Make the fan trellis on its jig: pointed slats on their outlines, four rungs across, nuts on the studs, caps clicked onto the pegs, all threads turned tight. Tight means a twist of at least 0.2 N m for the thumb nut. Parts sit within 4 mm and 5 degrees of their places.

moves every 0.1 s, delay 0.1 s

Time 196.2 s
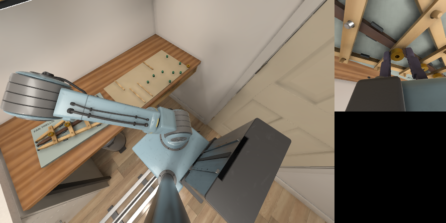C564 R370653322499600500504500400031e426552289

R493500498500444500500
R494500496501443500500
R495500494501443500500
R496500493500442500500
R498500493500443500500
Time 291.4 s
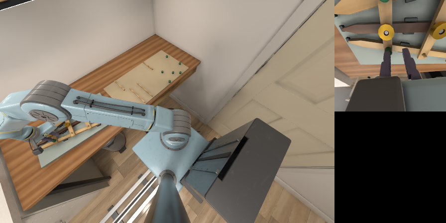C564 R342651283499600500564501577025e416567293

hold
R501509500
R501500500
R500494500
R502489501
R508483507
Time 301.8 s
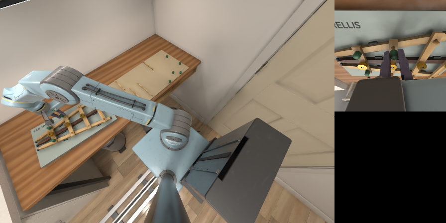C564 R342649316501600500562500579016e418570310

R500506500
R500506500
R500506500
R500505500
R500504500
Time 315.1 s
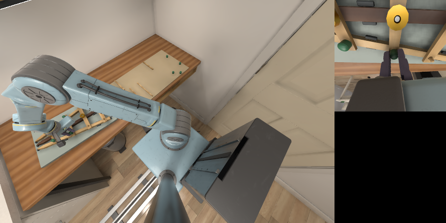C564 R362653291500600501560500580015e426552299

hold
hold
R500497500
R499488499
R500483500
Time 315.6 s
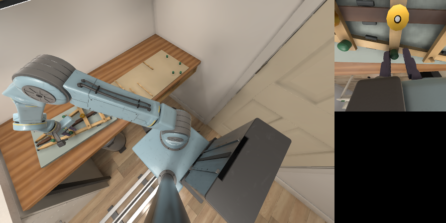C564 R362653291500600500560501580025e426552300

R504489506
R507499511
R505504508
R501507502
R500509499
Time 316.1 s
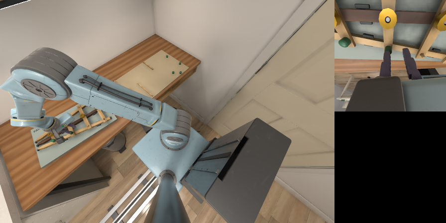C564 R363649294499600500560501580025e429549301

R500512500
R500515500
R500517500
R500517500
hold
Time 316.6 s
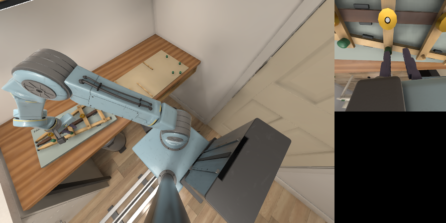C564 R363650294498600499560502580025e427550301

hold
R500508500
R500500500
R500494500
R501488501
R509482508
R520480517
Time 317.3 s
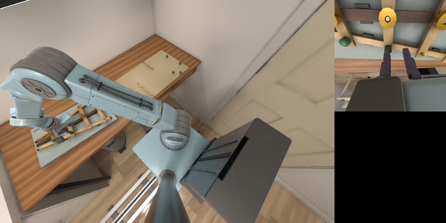C564 R364647294500600500560501580025e429548301

R534487528
R545497537
R550501541
R550501541
R551502541
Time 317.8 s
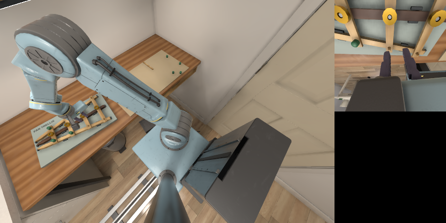C564 R383642310499600500560501580025e443535310

R550502540
R550502541501499499500e529487523
R550502541e529489523
R550502541e529491520
R550501541
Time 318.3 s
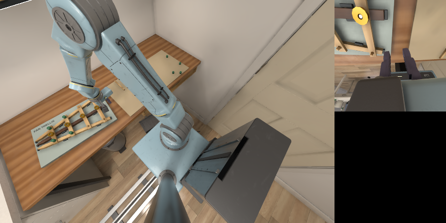C564 R410644333500600500559500581025e459528322

R550502541
R550502541
R551502541
R549501540
R550502541
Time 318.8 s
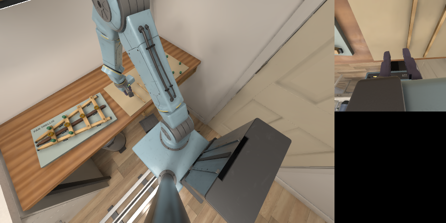C564 R438644355500600500559500581025e476524333

R550502541
R550502541
R550501541500500500500
R550502541
R550502540
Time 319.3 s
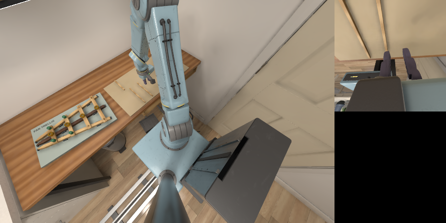C564 R466645378500600500559500581025e493525343

R550502541
R549502540
R549502540
R548502539
R541505533e528515516
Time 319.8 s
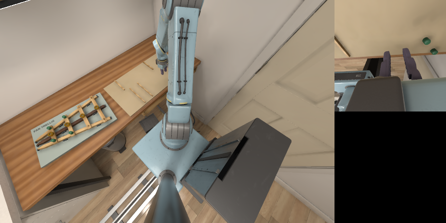C564 R493646401500600500559500581025e511531353

R533508527
R521512517
R509514508501499500500
R503510503
R501503501500500500500
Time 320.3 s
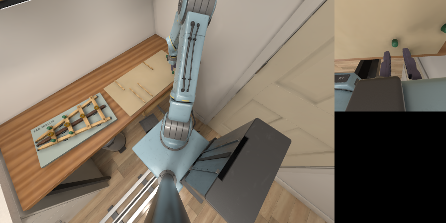C564 R508651413499600500558500581025e521538361

hold
R499500499
hold
hold
hold
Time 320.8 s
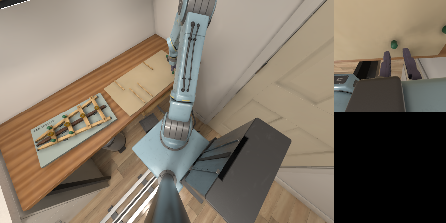C564 R508652413499600500558500581025e521539361

R499509500500499500500
R499517500500498499500
R499521500
R500518501
R501511501
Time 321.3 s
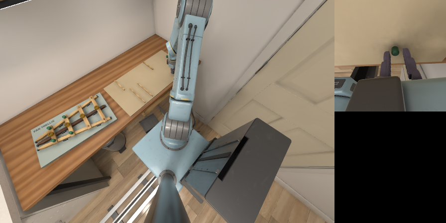C564 R508659413500600500557500582025e520542365

hold
R500500501
R500500501500500500475
hold
hold
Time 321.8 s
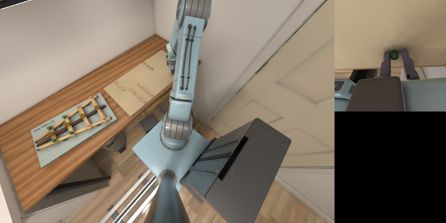C564 R508661414500600500557500582018e520544366

hold
hold
hold
R500491500
R500481499
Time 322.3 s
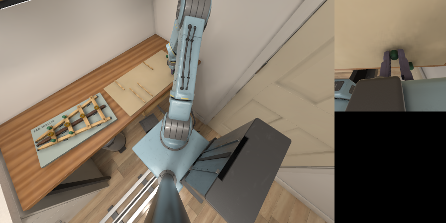C564 R508661414500600500557500582016e520544366

R498471498
R493465496
R476469488
R457479478
R445490472
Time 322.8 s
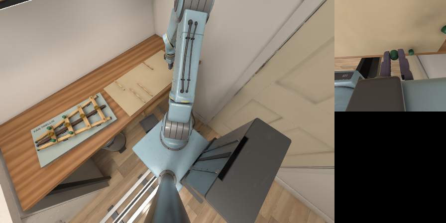C564 R501645410500600501557499582016e517535358

R443498470
R443501470
R443502470
R443501470
R443501470
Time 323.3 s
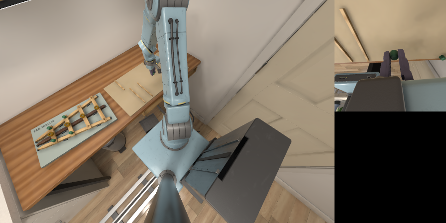C564 R469644393501600500557499582016e499529351

R442502470
R441502470
R441501470e468504491
R442501470
R443502470
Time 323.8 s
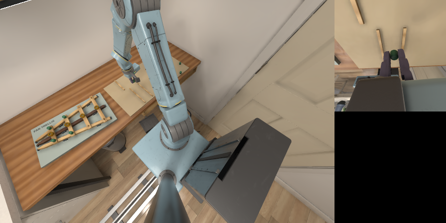C564 R437645376500600500557499582016e480530345

R443502470
R443501470
R442501470
R442502470
R442502470
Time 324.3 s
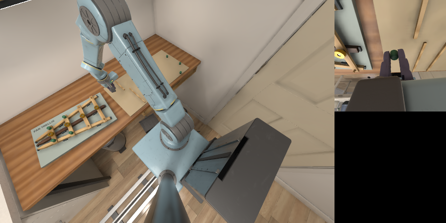C564 R406646359501600500557499582016e460535338

R443501470
R443501469
R443501470
R445501472
R452502475
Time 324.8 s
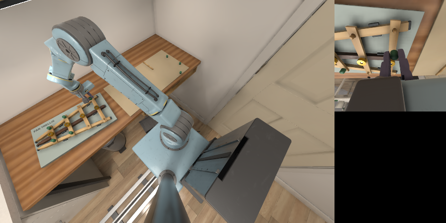C564 R374646342501600500557499582016e440546329

R460501478
R471501485
R481500490
R490500495
hold
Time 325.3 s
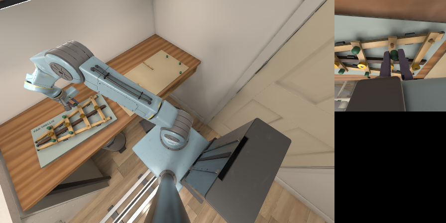C564 R357647333500600500557500582016e428557322

hold
R500500500
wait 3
R500501500
R500504500
R500506500
